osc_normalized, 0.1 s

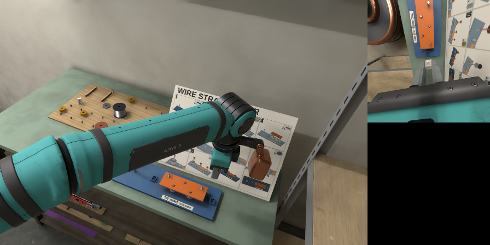R 418 -477 167, 3 3 -100, 98 -21 2, 15. Camera -41 -347 763, 74 -4 -67, 1 -100 7

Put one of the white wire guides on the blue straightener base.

[-0.015, -0.012, -0.122, 0.023, -0.032, -0.046, 0.85]
